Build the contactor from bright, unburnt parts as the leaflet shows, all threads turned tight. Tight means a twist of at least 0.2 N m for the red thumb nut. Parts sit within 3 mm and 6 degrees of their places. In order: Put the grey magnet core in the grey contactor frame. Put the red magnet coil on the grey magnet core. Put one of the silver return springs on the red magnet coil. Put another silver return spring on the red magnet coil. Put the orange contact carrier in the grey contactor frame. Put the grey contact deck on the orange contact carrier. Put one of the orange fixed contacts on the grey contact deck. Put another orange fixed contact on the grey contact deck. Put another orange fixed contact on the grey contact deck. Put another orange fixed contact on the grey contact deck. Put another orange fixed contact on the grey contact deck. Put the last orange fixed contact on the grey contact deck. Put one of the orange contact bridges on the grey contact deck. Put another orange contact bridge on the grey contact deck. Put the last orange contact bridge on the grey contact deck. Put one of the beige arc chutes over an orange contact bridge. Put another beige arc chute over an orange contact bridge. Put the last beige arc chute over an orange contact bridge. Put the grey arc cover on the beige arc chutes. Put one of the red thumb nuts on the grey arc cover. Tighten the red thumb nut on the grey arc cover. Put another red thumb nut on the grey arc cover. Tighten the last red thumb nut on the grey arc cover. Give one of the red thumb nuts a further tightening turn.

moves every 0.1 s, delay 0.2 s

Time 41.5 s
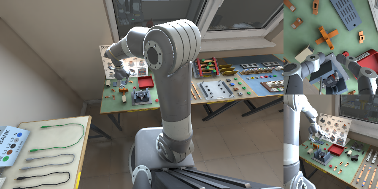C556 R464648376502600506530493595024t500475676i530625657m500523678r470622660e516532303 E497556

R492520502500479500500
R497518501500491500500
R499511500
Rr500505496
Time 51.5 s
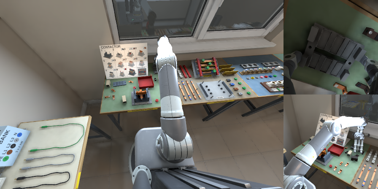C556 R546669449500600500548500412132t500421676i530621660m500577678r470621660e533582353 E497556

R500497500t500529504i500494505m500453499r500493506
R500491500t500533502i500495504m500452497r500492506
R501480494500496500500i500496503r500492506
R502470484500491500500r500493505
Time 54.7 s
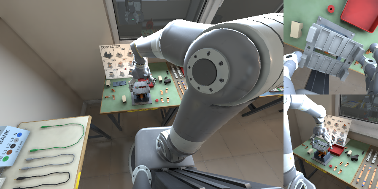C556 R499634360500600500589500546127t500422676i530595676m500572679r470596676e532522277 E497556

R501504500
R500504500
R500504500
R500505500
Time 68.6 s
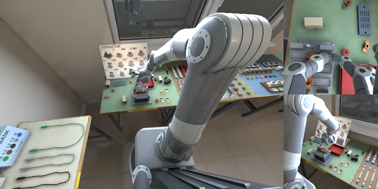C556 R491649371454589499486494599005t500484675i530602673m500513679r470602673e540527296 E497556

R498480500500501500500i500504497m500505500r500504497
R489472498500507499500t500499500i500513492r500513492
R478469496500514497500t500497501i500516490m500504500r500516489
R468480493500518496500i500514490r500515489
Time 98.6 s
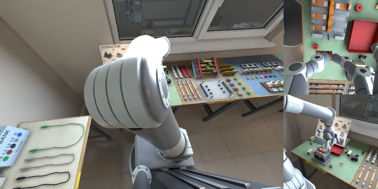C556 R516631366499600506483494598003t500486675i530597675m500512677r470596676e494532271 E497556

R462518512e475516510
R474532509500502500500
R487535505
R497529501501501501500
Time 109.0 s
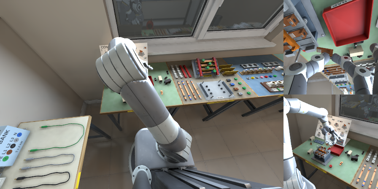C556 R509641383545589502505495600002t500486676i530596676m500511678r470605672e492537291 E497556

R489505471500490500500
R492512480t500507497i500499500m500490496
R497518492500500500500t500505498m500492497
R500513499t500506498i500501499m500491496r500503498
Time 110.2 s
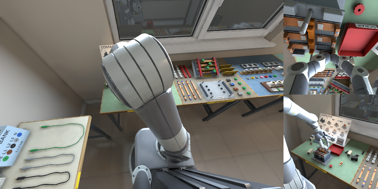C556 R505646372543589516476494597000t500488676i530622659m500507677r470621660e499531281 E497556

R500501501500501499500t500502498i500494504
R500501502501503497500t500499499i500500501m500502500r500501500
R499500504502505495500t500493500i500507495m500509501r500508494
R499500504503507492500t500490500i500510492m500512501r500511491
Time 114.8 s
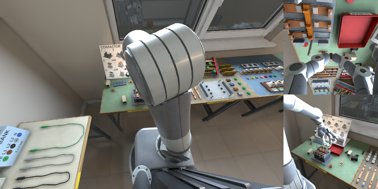C556 R511637374531594513486491599002t500486675i530595676m500512678r470596676e512526280 E497556

R514503498498499512500
R514505498498499512500
R513506498498499513500
R513506499498499513500
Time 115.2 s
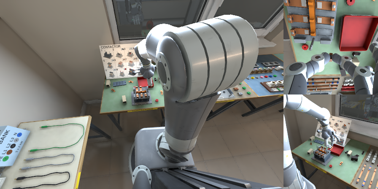C556 R517638373512599511486491599002t500486675i530595677m500512678r470596676e522523279 E497556

R512507499498498513500
R512508499499498513500
R512508498499499513500
R512508498498499513500
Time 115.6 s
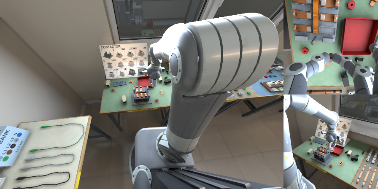C556 R522642372492599508485490598002t500486675i530595677m500512678r470596676e526523281 E497556

R511509499498499512500
R510510499498499512500
R510510499498498513500
R510510499498498513500
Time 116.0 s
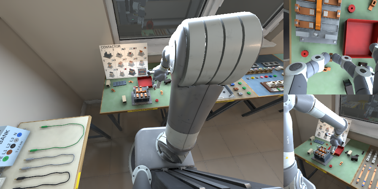C556 R526646371473596505485490598002t500486675i530595677m500512678r470596676e526525288 E497556

R509511500498499513500
R508512500498499513500
R508512499498499513500e502513532
R507512499498499513500
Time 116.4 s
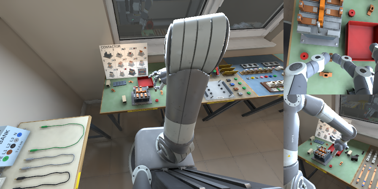C556 R530651371454589502485490598002t500486675i530595677m500512678r470596676e526529300 E497556

R506513500499499513500
R505514500498499512500
R505515499498499511500
R503517499499499508500
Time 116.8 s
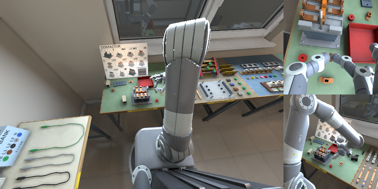C556 R532656371438578498485490598002t500486675i530595677m500512678r470596676e530536314 E497556

R502518500499499506500
R501518500
R501516500
R500509499
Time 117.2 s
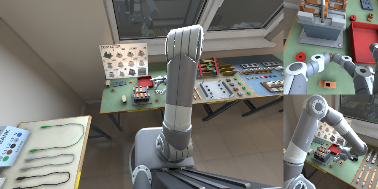C556 R533664371430572496484490598002t500486675i530595677m500512678r470596676e534543324 E497556

hold
hold
hold
R500501500500501500500
R500502500500502500500
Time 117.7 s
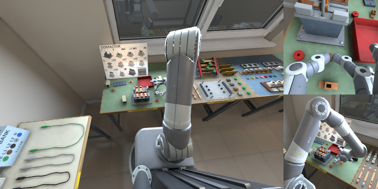C556 R533666371431572496484490598002t500486675i530595677m500512678r470596676e534544326 E497556

R501503500500503500500
R501504500500503500500
R500503499500502500500
hold
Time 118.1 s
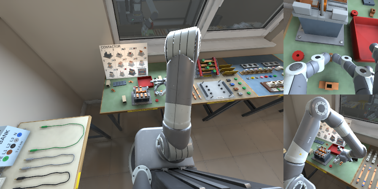C556 R533667371430572499488490599002t500486675i530595677m500512678r470596676e534544326 E497556

R500500500
hold
Rt500510496m500483493r500499500
Rt500505498m500492497
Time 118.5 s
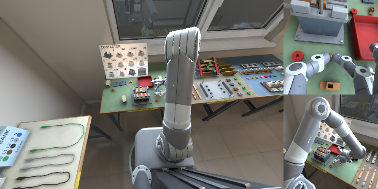C556 R533668371430572499489490599002t500486675i530595677m500512678r470596676e534544326 E497556

R500499500t500499500m500501500r500501500
Rt500498500m500501500r500501500
R500499500t500497500m500502500
R500493500t500496500m500503500e496497496
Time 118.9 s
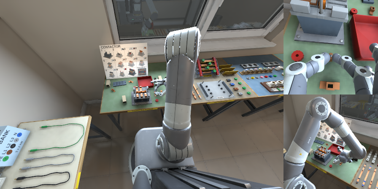C556 R533668371430572499489490599005t500485675i530595677m500514678r470596676e534544326 E497556

R500484500
R499481500500501497500i500511494m500503500r500511494
R499485500501501492500t500498500i500517491r500516491
R497490499501500486500i500520488r500517490
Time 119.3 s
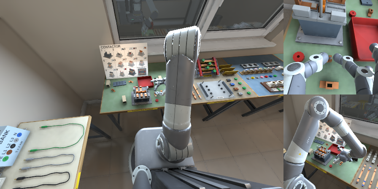C556 R533663371431572500489490599011t500482676i530595676m500516678r470596676e533540321 E497556

R496492500501500480500i500516489r500515490
R497493500501501477500i500513490r500512491
R497493500502501477500t500499500i500510492r500509493e485482460
R496494501502501477500t500497500m500503499r500506495e491485462
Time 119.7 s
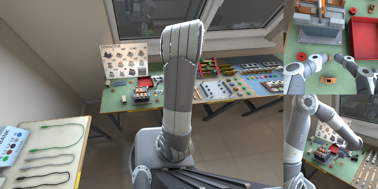C556 R532659371450587501488491599014t500480676i530616664m500518678r470616664e524532307 E497556

R496495501502501477500r500504496e494488467
R496496501502500479500m500502500e494492475
R496497502502500481500i500501499
R497502502501500486500
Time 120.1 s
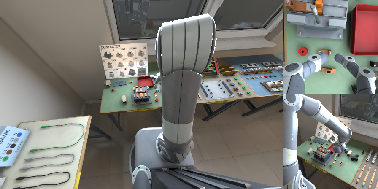C556 R531657371482598505487493599018t500478676i530624658m500520678r470623658e521527293 E497556

R498509501500500492500
R500510500
R500505500500500499500
hold
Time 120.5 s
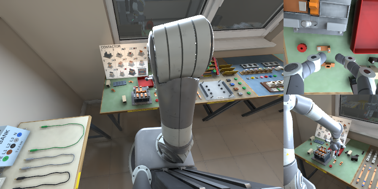C556 R531659371499600506487494599019t500478676i530625657m500520678r470624657e516528292 E497556

hold
hold
R500505499500499500500
R500510499500498500500
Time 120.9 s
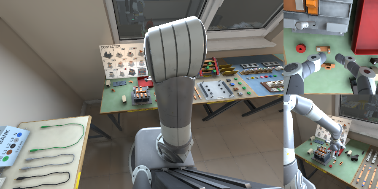C556 R531660372499600506487494599019t500478676i530625657m500520678r470624657e515528292 E497556

R501514500501497500500
R501515500t500504500m500496500
R500514499500499500500m500495500
R499512499t500504500m500495500
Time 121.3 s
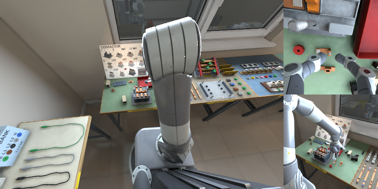C556 R531665371499600506483494598018t500478676i530625657m500520678r470625657e514530296 E497556

R500507499t500504500m500495500
Rt500504500m500495500
Rt500504500m500495500
Rt500504500m500495500
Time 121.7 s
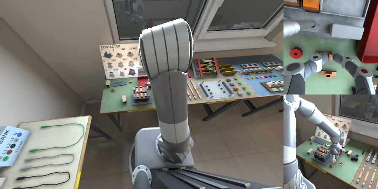C556 R531668371499600506483494598007t500483676i530625657m500514678r470624657e513531298 E497556

Rt500501500m500497499
Rt500504498i500497503m500492496r500497503
R500499501t500507497i500493506m500487494r500493506
R500494500t500509496m500485493r500493506
R500486500i500492506r500492506
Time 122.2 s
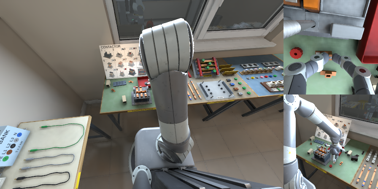C556 R531668371499600506483494598004t500484676i530622659m500511678r470622659e513531298 E497556

R495474500i500492506r500492506
R490463501i500492506r500492506
R484456501500501500500i500492505r500492505
R480454501i500492505r500492505
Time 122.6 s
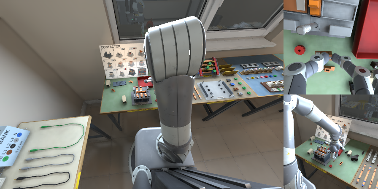C556 R529657371499600506483493598003t500485675i530613667m500511678r470613667e517527290 E497556

R477453501499501500500i500492505r500492505
R475454501499502500500i500492505r500492505
R473455502i500493504r500492504
R473460502500501500500
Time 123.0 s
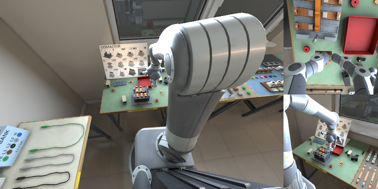C556 R519637372499600507485493599003t500485675i530603673m500511678r470603673e526523279 E497556

R474486501500502500500
R477515501i500498501r500496501e477504508
R486537501499501500500e470506513
R495544500
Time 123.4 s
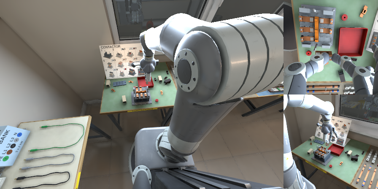C556 R508630373499600507487493599003t500485675i530599675m500511678r470597675e524523278 E497556

R501537500
R501526500
R500513499
R501504500
